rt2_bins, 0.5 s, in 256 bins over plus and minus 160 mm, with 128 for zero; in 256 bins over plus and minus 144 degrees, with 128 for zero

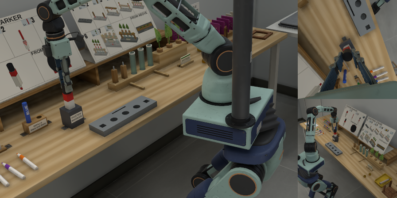R 564 167 947, -1 -2 -100, -88 48 0, 30. Base. Camera -404 1167 1572, 47 -75 -47, -87 -49 -8

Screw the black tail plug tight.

0 129 128 128 128 128 128 162 128 128 128
